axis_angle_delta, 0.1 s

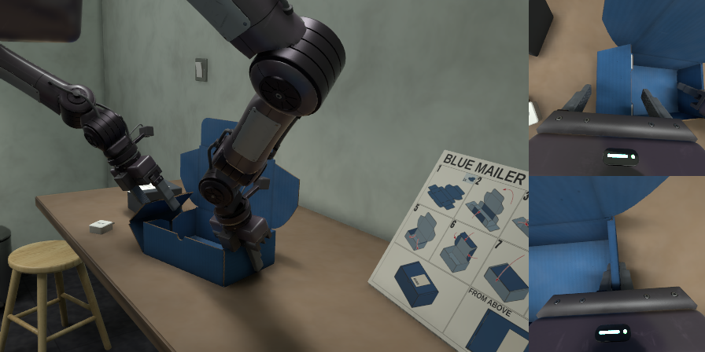R 489 -95 22, 47 1 -88, 3 -100 1, 9. L 454 161 95, 50 -23 -83, -4 -97 24, 92. Base. Camera -223 -714 427, 74 63 -23, 65 -76 4

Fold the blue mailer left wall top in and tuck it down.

right position: -0.1 0.1 -0.3; rotation: 0.17 -0.98 0.09 0.7; gripper: 0.8
left position: 0.3 -0.1 -0.9; rotation: -0.97 -0.04 -0.25 8.0; gripper: 9.2
base: 0.0 0.0 0.0
